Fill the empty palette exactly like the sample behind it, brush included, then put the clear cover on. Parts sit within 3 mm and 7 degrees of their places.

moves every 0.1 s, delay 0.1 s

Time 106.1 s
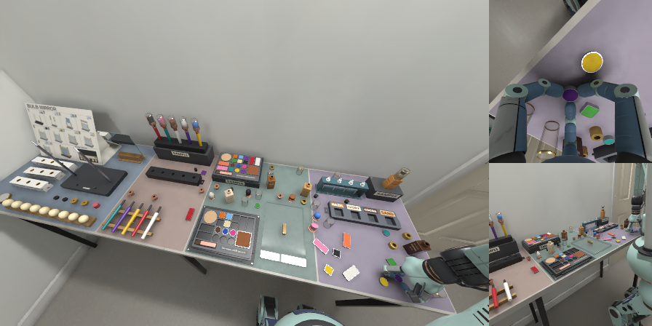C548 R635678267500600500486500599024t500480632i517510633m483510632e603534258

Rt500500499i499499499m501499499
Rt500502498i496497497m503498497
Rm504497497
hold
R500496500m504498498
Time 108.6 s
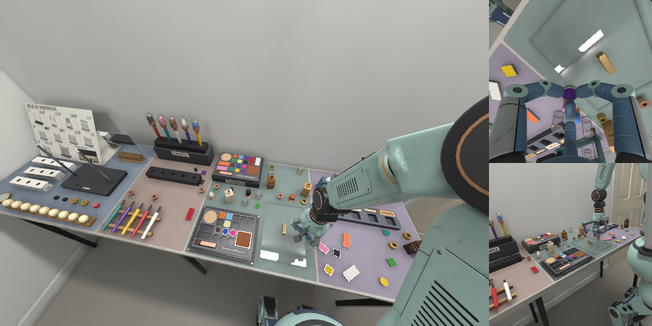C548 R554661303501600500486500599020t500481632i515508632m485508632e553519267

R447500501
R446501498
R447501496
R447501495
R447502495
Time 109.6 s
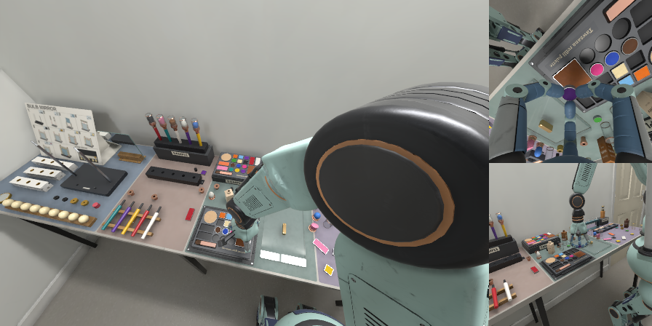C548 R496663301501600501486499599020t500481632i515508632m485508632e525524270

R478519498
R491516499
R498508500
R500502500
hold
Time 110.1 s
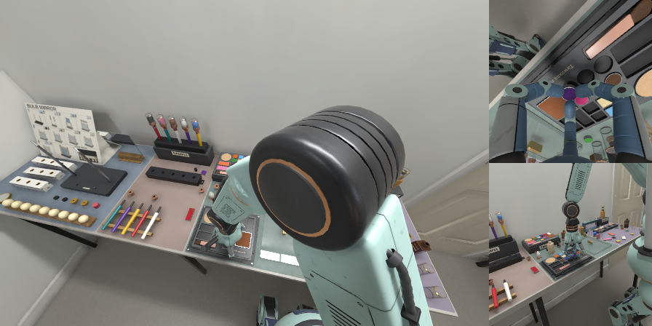C549 R485670300500600500486500599020t500480632i515508632m485508632e516531274

hold
R500503501
R500506502
R500508502
R500507501
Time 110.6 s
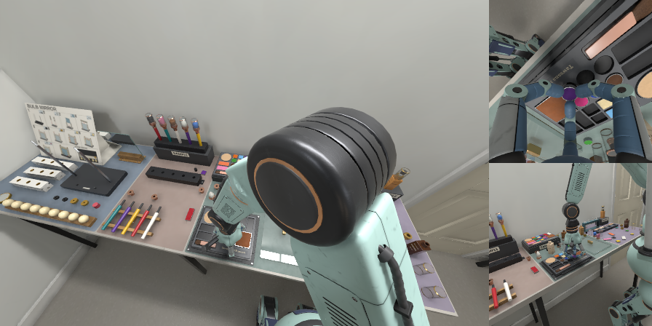C548 R485672300500600500486500599020t500480632i515508632m485508632e515532275

R500504500
hold
hold
Ri498498499m501498499
Rt500501500i499499500m500499500
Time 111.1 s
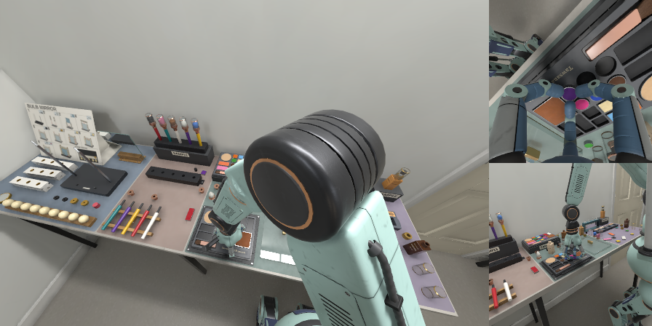C548 R485674300500600500486499599020t500480632i515508632m485508632e514533276

Rt500499500i501501500m499501500
Rt500496500i503502500m497502500
Rt500494500i505503500m496503500
Rt500487502i514509504m486509504
Rt500484510i518512513m482511513
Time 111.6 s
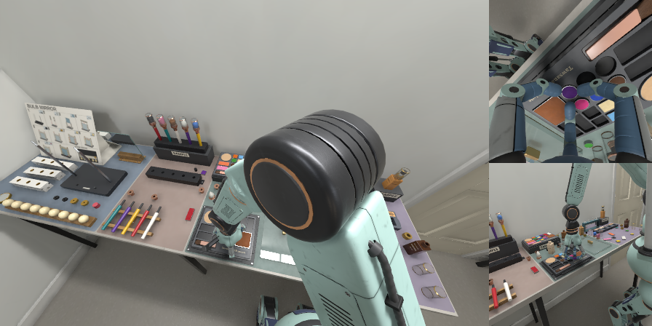C548 R485674300500600500486499599029t500476632i519510633m481510632e514533276

Rt500482514
Rt500488510i512507509m485509511
Rt500489507i509506505m479512510
Rt500486504i508507503m477512508
Rt500488502i508508502m473513507
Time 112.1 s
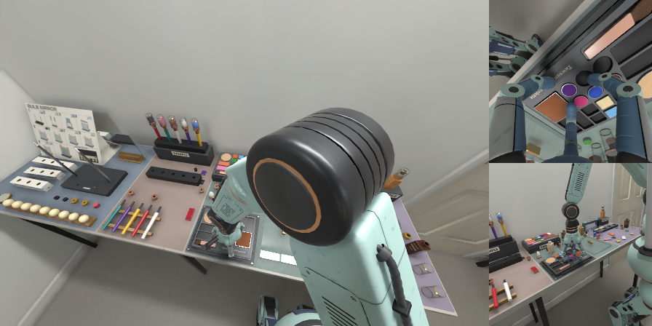C548 R484671301500600501485499599054t500465644i535518646m475516643e515532275

Rt500489500i509509502m471515505
Rt500492500i509509502m468516505
R502510501499500500500t500496500i510509502m465516504
R502510502t500501502i511510502m463517503
Ri512510501m462517502
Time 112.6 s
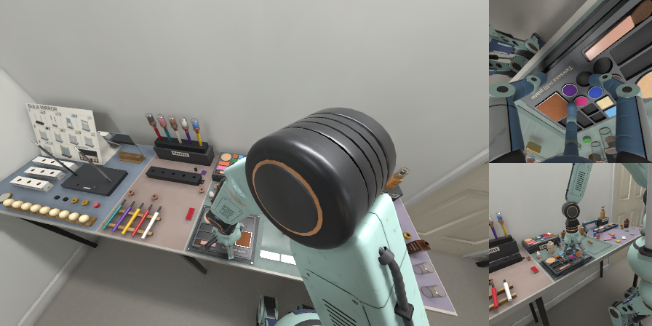C548 R484671301501600502485499599064t500452645i535520647m474518645e515532275

Ri514511501m460518501
Ri515511501m458518500
R503510502t500502500i516512500m456519499
R503508502i517512500m454519498
R504499502498502501500i518512500m453519497
R507489503498504501500t500502500i518512500m452519496
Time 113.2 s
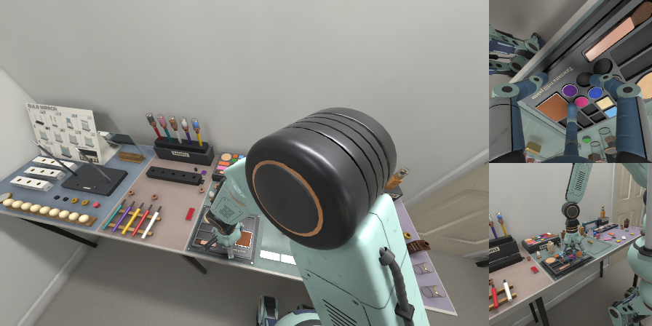C548 R484671300501600502485498599065t500454647i535521646m472519645e515531275

R519479502499508501500t500501500i500499500m473510495
R532471501500514500500t500499500i491493500m517493502
R542476501500517500500t500499500i489492500m530488504
R546485502499518500500m528488503
R546492502499519500500
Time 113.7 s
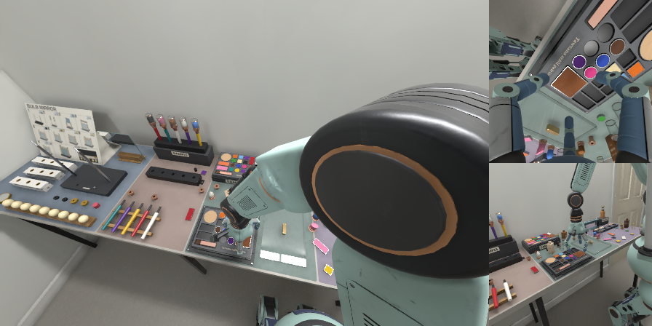C548 R497660301500600501504499600089t500455647i543525647m445530646e527523268

R545495502500519499500m507497500
R543497501500518499500m503499500
R543498501500518499500
R541500502500518499500
R539500502500518499500
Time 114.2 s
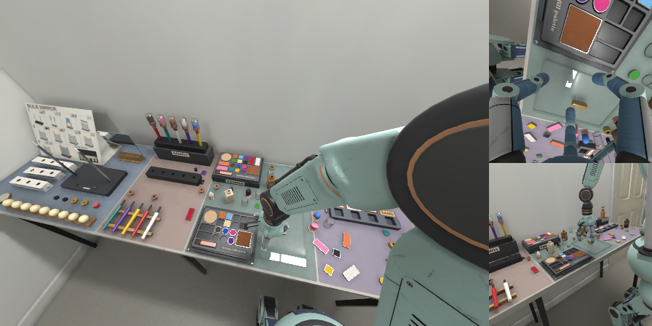C548 R522657301499600500539500592076t500454647i540523647m460523647e540518264

R539500502500518499500
R538500501500518499500
R537500501500518499500
R536500502500519499500
R537500502500519499500
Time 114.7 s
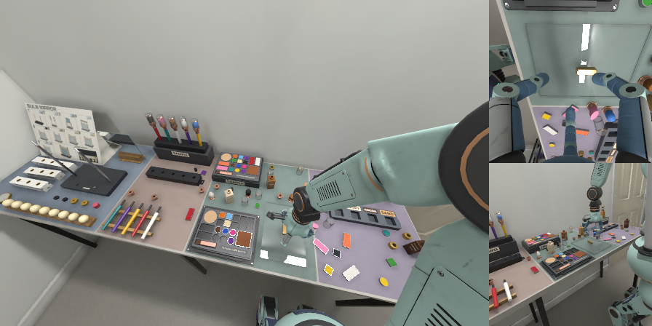C548 R543657302499600500568500573076t500454647i540523647m460523647e549517263

R537500502500518500500
R536500502500518500500
R537501501500519499500
R537501501500518499500
R537500502500518499500
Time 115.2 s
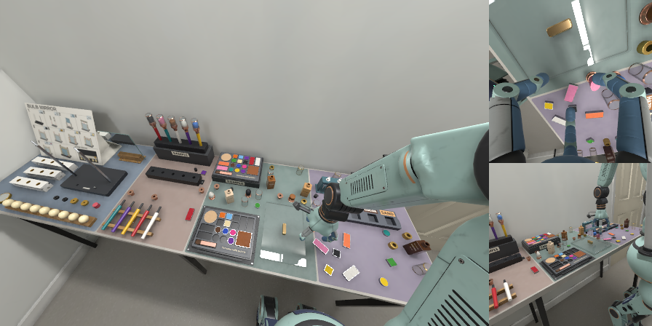C548 R564657302499600500590501544076t500454647i540523647m460523647e557517263

R537500502500519499500
R537500501500518499500
R538500501500518499500
R538500501500518499500
R538500502500519500500
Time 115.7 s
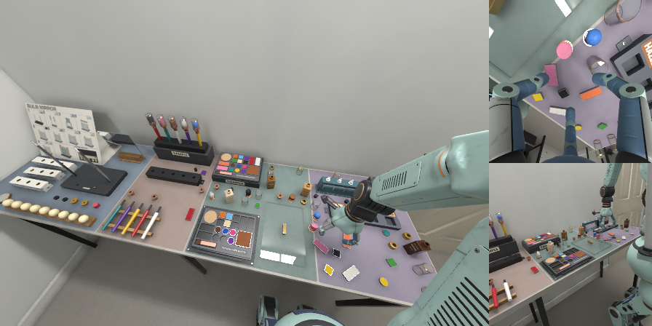C548 R585657302500600500599500511076t500454647i540523647m460523647e566519264

R539500502500518500500
R541501502499518499500
R541501502499519499500
R542501502500519499500
R544501502500518499500
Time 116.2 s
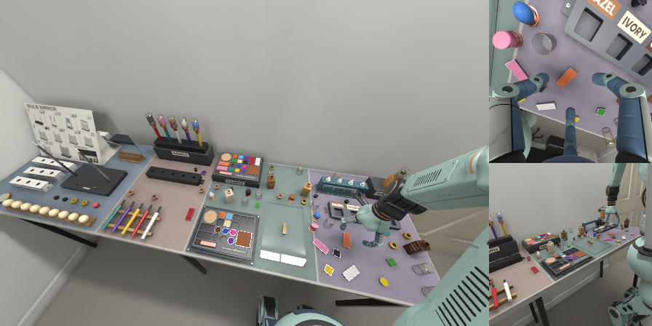C548 R607657303499600500597501475076t500454647i540523647m460523647e576523266

R546502502500518499500
R547504502500518500500
R548508502500517500500
R546512502500516499500
R531515501500511499500
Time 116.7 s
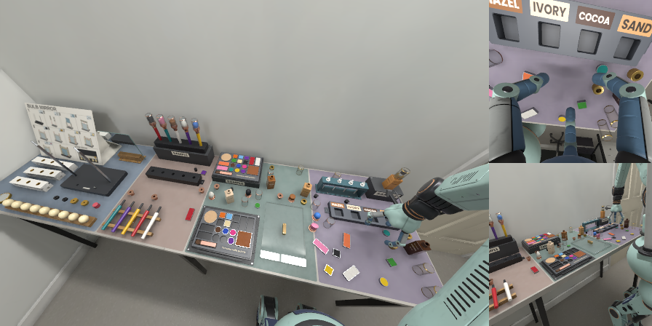C548 R633659304499600500582501443076t500454647i540523647m460523647e590531268

R516517500500507499500
R505511500
hold
R500500500
hold
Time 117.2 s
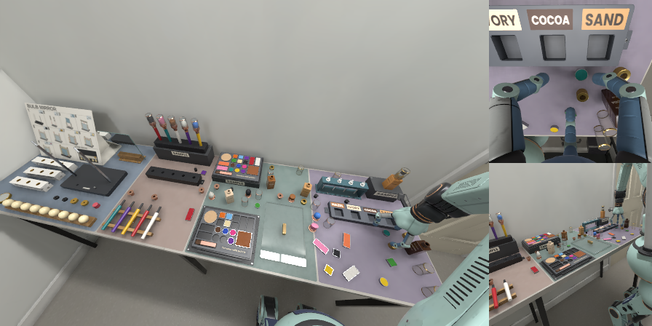C549 R642666304500600500575500433076t500454647i540523647m460523647e597537270

R500502500
R500509501
R500517501
R500519500
R499516500
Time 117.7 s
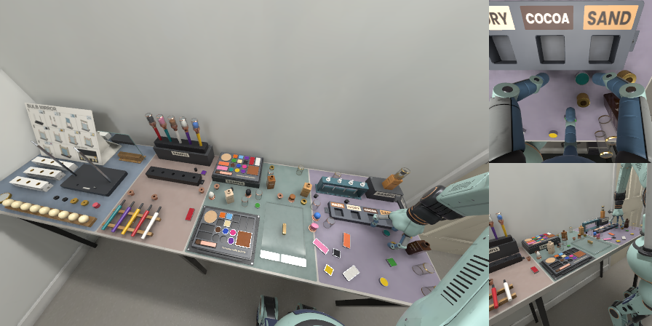C548 R642671304500600500575500434076t500454647i540523647m460523647e598539272

R496508499
R493502497
R491500497
R490500497
R490500497
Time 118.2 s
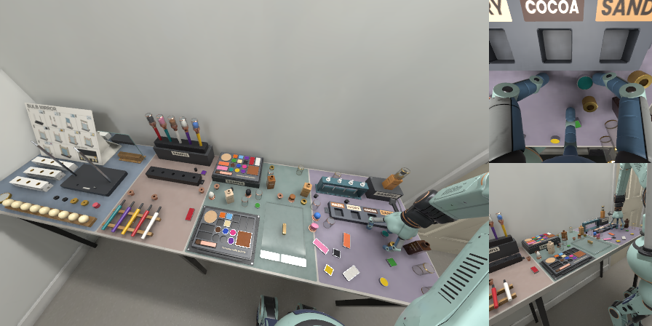C548 R639674303500600500575500434076t500454647i540523647m460523647e599541273

R491500497
R491500496
R491500496
R491500497
R492499498
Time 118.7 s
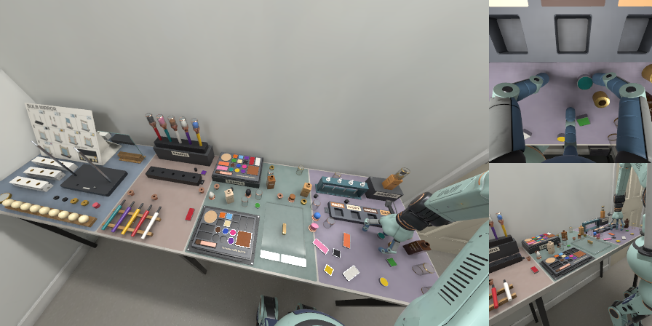C548 R634674301500600500575500434076t500454647i540523647m460523647e597539273

R496495499
R500490500
R501487500
R501486500
R501491500
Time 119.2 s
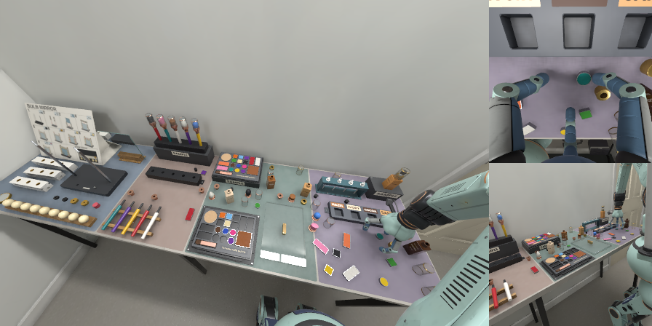C548 R632669301500600500575500434076t500454647i540523647m460523647e594535271

hold
hold
R503499501t500505496i495497495m505497495
R506498502t500510492i490494488m510494488
R508498503t500512487i489493487m511494487
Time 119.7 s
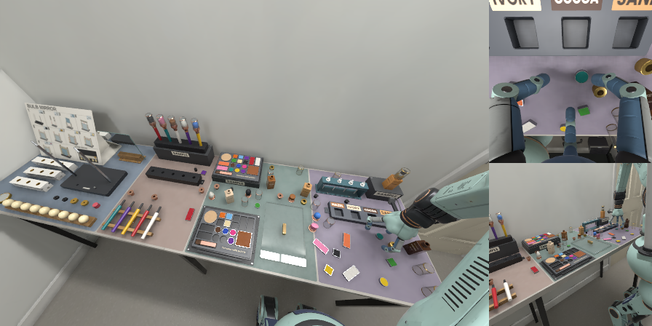C548 R633667301500600500575500434068t500457644i536521644m464521644e593534270

R510500503t500511490i490494491m510494491
R510502503t500508494i491494496m509495496
R509503503t500505498i497498499m503498499
R505504502t500503499i496498499m504498499
R502505501t500504500
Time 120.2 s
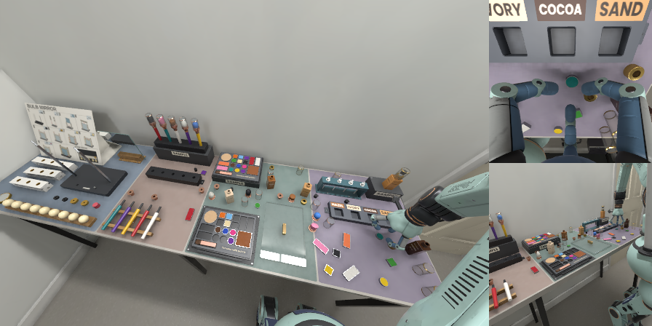C548 R638668303500600500575500434038t500472633i523513633m477513633e596536271

Rt500495503i496498499m503498499
Rt500503500i499499500m501499500
R500500500t500504498i498499499m502499499
Rt500508496i497498498m503498498
R500502500t500505498m504498498
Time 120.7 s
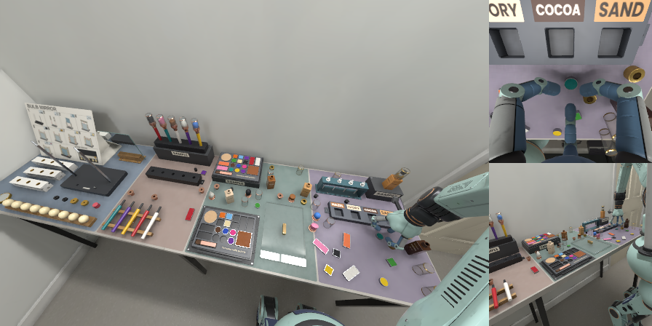C548 R639669303500600500575500434031t500476632i520512632m480512632e597537271

R500510500t500499501i501501501m499501501
R500518500
R500519500
R500516500
R500509500
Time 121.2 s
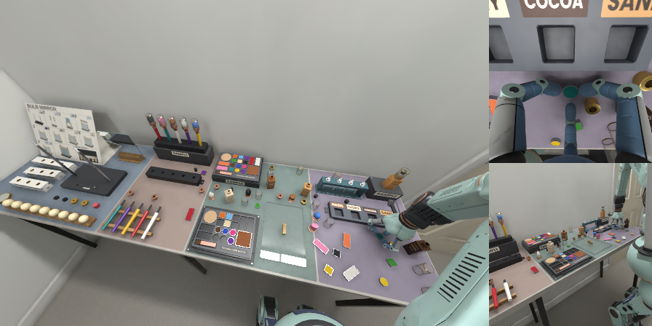C549 R639676303500600500575500434031t500476633i520512632m480512632e599541273

hold
hold
Rt500505500i496497500m504498500
hold
Rt500505500m504497500
Rt500504500i496498500m504497500
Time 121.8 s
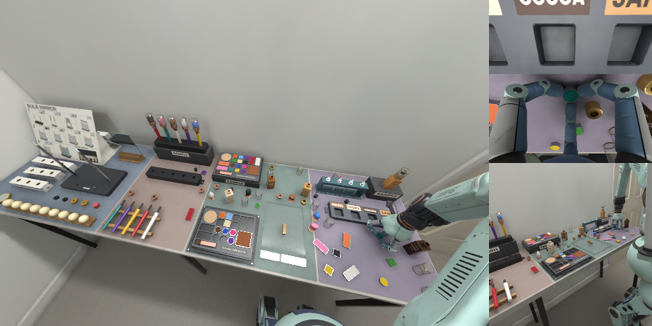C548 R639678303500600500575500434024t500480633i517510632m483511632e600543274

Rt500499500i498499500m499500500
Rt500500498i497499498m502499498
Rt500502498i496498497m504498497
Rt500501499i498499498m503498498
R500499500t500502500
R500492500i498498500
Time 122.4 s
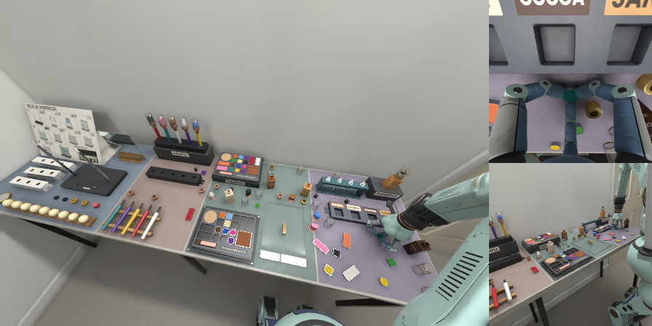C548 R639678303500600500575500434021t500481632i515509631m484509631e600543274

R498482500500499500500
R486474500500497500500i498498499m502499500
R473470500500495500500
R461474499500494500500
R453483499500493500500t500502498
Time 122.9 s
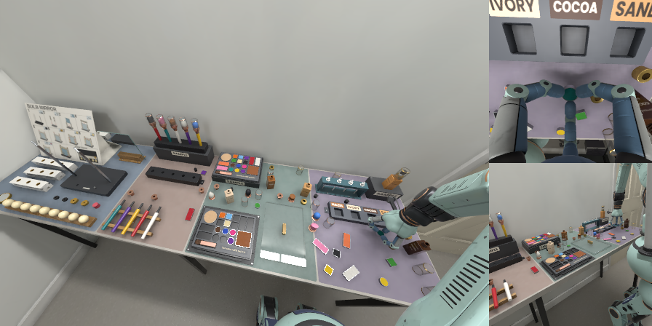C548 R633667303500600500578500437020t500481633i515509632m484509632e593534271

R450490499500492500500
R448494499499492501500m503499498
R448497499499492501500i497498498m503498498
R448498499500491501500
R448499499500491501500
